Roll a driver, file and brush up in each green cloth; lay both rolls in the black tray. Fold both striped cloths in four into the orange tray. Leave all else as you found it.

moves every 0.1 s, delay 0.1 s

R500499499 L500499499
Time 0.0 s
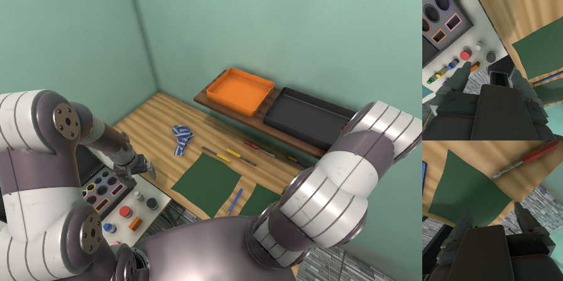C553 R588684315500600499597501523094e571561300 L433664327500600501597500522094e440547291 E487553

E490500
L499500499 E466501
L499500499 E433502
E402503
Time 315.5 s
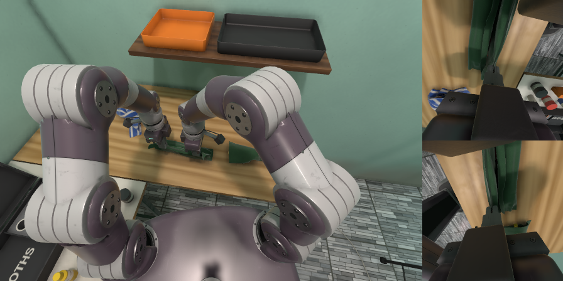C556 R488654341500600499516501599002e520550301 L454653350500600500483500401002e453547301 E494556

R506502531 L506501530
R507508532 L506508530
R506513528 L506512527
R504514519 L504513518
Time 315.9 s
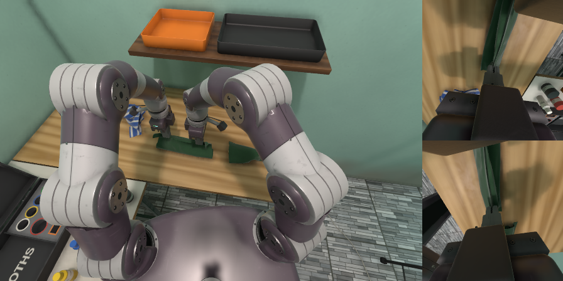C556 R490656354500600499516501599002e519555310 L457655362500600499484499401002e454554310 E494556

R503514511 L503513511
R503514508 L502512507
R503515508 L502513507
R502518506 L502519506
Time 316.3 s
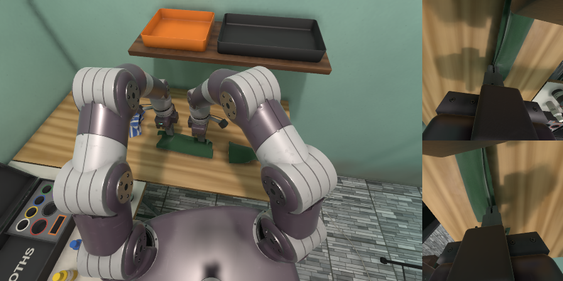C556 R492663360500600500516501599002e518560315 L458661368500600500483500401002e455560315 E494556

R502520504 L502522505
R501517501 L501519501
R501512498 L500513499
L500506498
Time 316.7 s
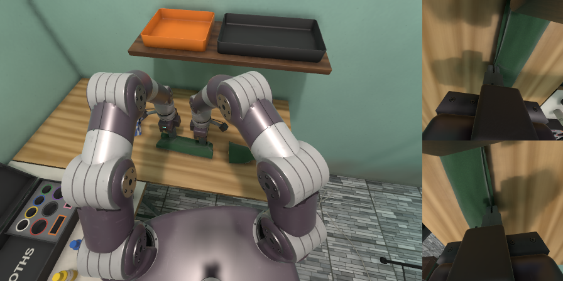C556 R492671361500600500516500599002e517565318 L458670369500600500483500401002e455565319 E494556

R500501498
hold
L500499499
hold
R501501500 L500502500
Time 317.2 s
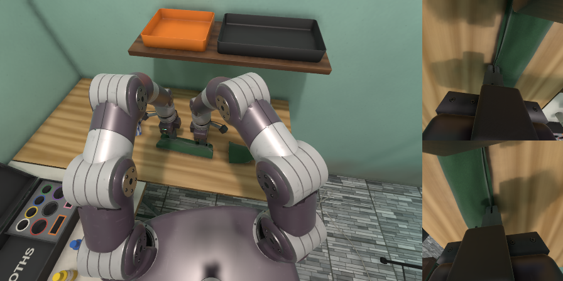C556 R492672361500600500516500599002e516565318 L458671369500600500483500401002e455565319 E494556

R501503501500500500510 L501505501500500500510
R501502503500500500508 L501504502500500500508
R501500503500500500518 L501501503500500500515
R501500503 L501499504
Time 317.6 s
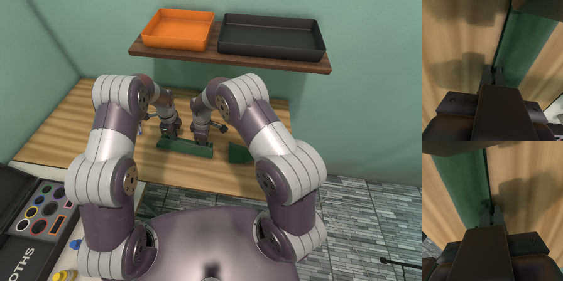C556 R492673362500600500516501599018e516566319 L459673371500600500483500401015e455567320 E494556

R501500504 L501499504
R502501506 L502501506
R503501508 L503502508
R503500508 L503501508
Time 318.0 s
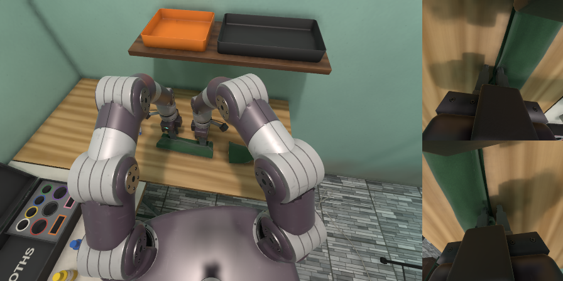C556 R493674365500600499516501599020e517568321 L459673374500600500483500401020e456569322 E494556

R502500508 L502499508
R502500507 L502500507
R502498507500500499503 L502498507501500500503
R502492505 L502492505
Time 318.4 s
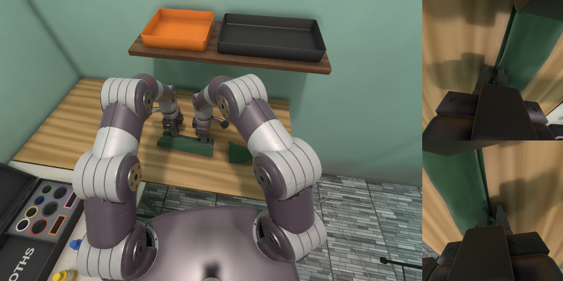C556 R494674369500600499516501599023e517570323 L460673377500600500483500401023e456571324 E494556

R501486504 L501486504
R501488502 L501488502
hold
hold
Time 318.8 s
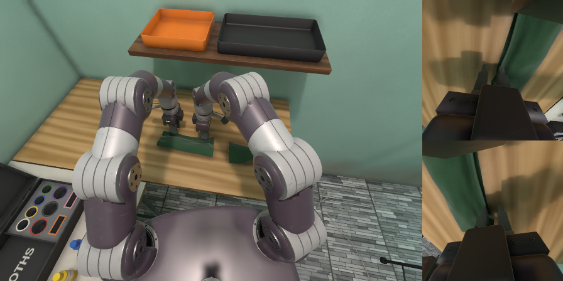C556 R494670370500600499516501599023e518568322 L460669379500600501483501401023e456570323 E494556

L500500499
hold
hold
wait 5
R502492493500500501508 L496492494500500500508
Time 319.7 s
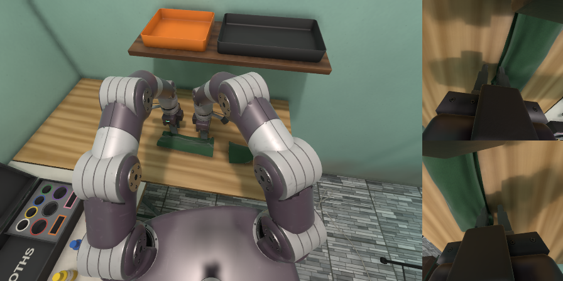C556 R494670370500600499516501599023e518568322 L460669378500600500483500401023e456570323 E494556

R503486487500500501517 L492486490500500500517
R503483485 L490483488
R504484484500500499509 L489484488500500500510
R506490481500501499500 L487490487500501500500
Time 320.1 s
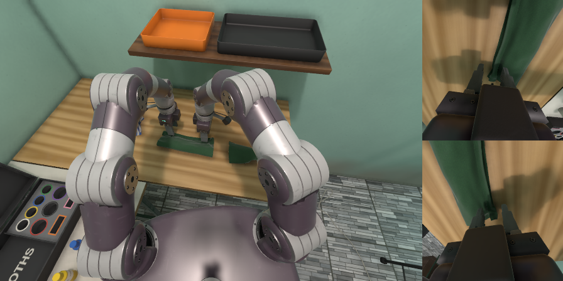C556 R495664365500600500516500599049e520561317 L457664375500600501483501401050e454563319 E494556

R507497477500503500508 L485496484499503501510
R508499475500504500500 L484498482499504501500
R508499474500504500509 L484499482500503500510
R508499474500503500500 L483499482500503500500
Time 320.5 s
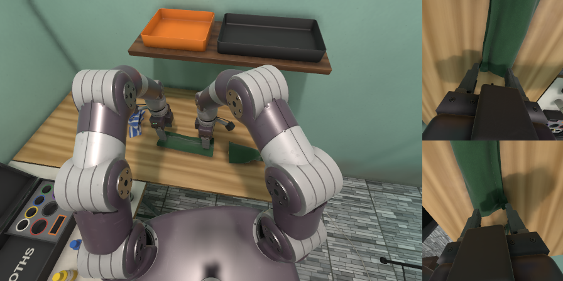C556 R498663355500600500521500598066e522556310 L450662368500600500479500402070e450559314 E494556

R508499476500503500500 L485499483499503500500
R505499485 L491498490499502500500
hold
L500500499
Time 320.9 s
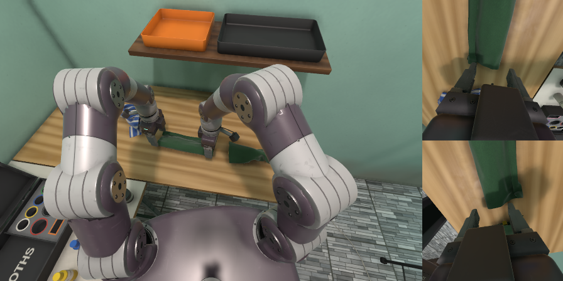C556 R501663348500600501524499597066e523553307 L445662363500600500476500403070e448557312 E494556

hold
R500501500500500500492 L501501499500500500494
R499510502500501500500 L502510502
R497520504499501500500 L502520505501500500500
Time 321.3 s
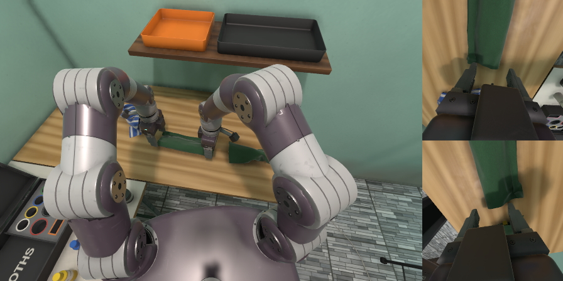C556 R501664348500600501524499597058e523554308 L445663363500600500476500403064e448558314 E494556

R497519504 L502520504
R499514501 L501514501
R500511498 L501511498
R501510498 L500510498
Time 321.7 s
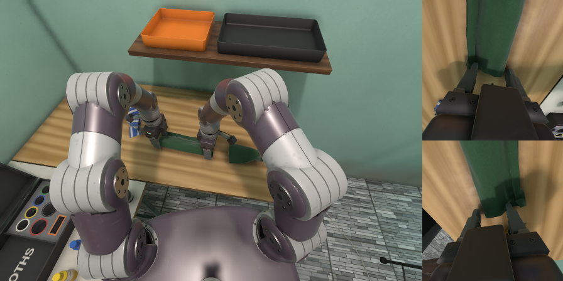C556 R500672349500600499525501597058e520559312 L445671364500600500476500403064e448563317 E494556

R500506500 L500506499
R500502500
hold
hold
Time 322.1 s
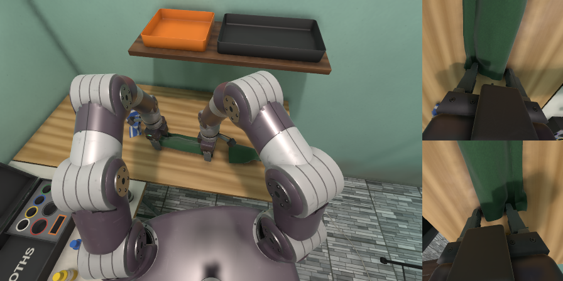C556 R500674349500600500525500597058e520560313 L445673364500600501476501403064e448564318 E494556

R500500499500500500491 L500500499499500501491
hold
L501501499500500500500
hold
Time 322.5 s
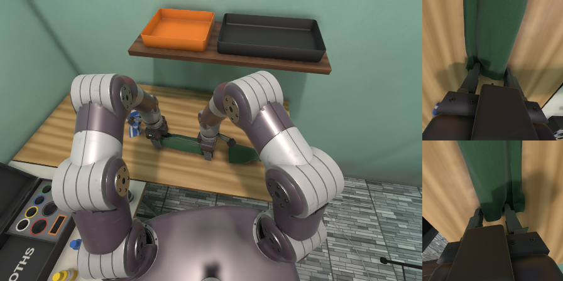C556 R500674349500600500525500597049e520560313 L445673364500600501476501403055e448564318 E494556

R501500499500500500491 L500500498499500500491
hold
hold
R500499499
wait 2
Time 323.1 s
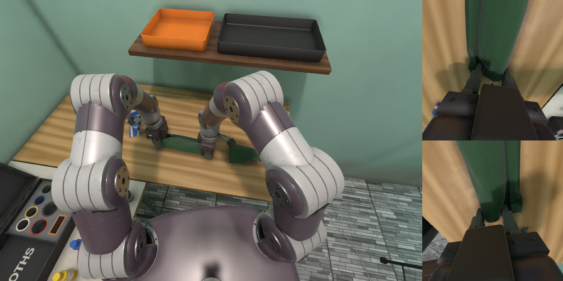C556 R500674349500600500525500597040e520560313 L445673364500600500476500403046e448564318 E494556

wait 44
R500500499500500501490 L500501499500500500490
R500500499500500501490
R501500499500500500500
L500500498
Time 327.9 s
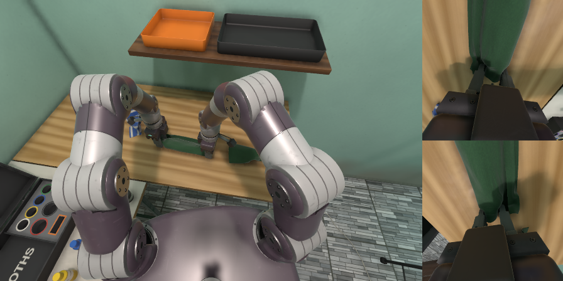C556 R500674349499600500525500597030e520560313 L445673364500600501476501403036e448564318 E494556

R500500499500500500492 L500500498499500500490
hold
hold
hold
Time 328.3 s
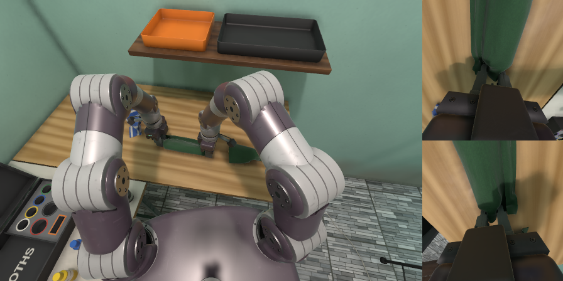C556 R500674349499600500525500597023e520560313 L445673364500600500476500403026e448564318 E494556

R500500499500500500491 L501500498500500501490
L501500498500500501490
hold
L500501499
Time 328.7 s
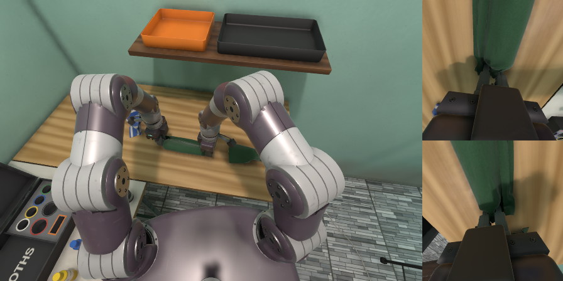C556 R500674349499600500525500597014e520560313 L446673364499600501476501403017e448564317 E494556

R501500500499500500494 L500501499499500500492
hold
R500500499 L500501499500500500500
hold
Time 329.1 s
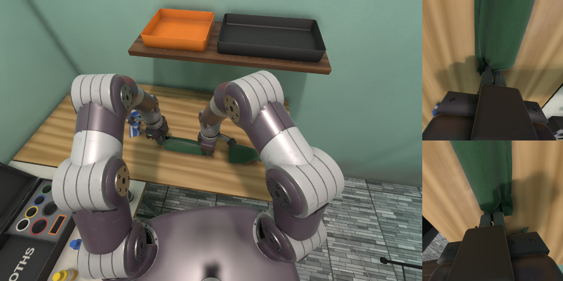C556 R500674349499600499525501597009e520560313 L446673364500600500476500403009e448564318 E494556

R500500499500500500495 L500500498500500500495
R501500500500500500495 L500500498500500500495
hold
R500500499
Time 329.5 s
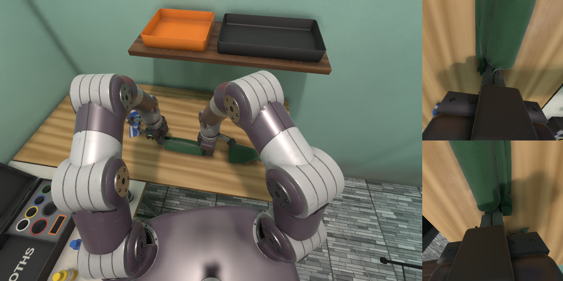C556 R500674349499600499525501597006e520560313 L445673364500600501476501403006e448564317 E494556

hold
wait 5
R500497499 L500498499
R500494499 L500495499
R501491499 L500491499
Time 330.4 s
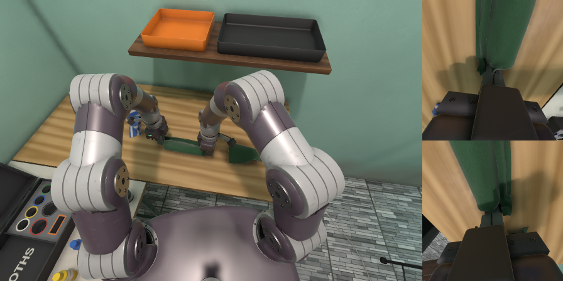C556 R500673349499600499525501597006e520560312 L445672364500600501476501403006e448563317 E494556

R501488499 L501488498
R500488500 L501487498
R500488500 L501488500
R500488499 L501488500
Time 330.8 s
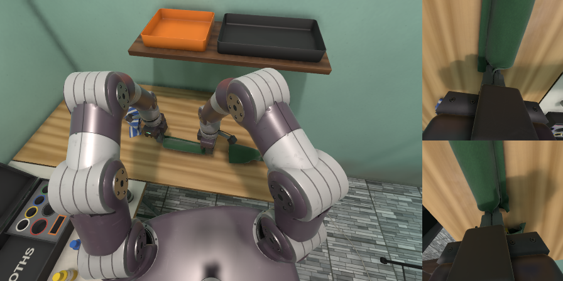C556 R500668349499600499525501597006e521557310 L446668364500600501476501403006e448560315 E494556

R500488499 L501488499
R500488499 L500488499
R500489500 L500489499
R500493500 L501493499499500500500
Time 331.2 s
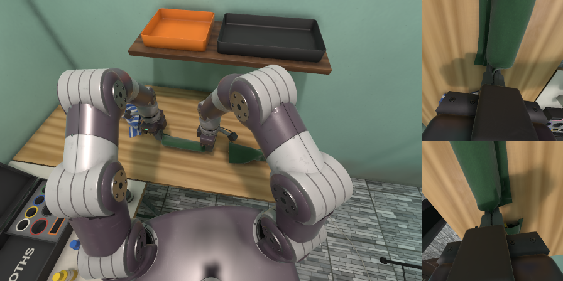C556 R500663349499600499525501597006e523554308 L446663364500600501476501403006e448558313 E494556

hold
hold
hold
hold
R503493499 L503492497
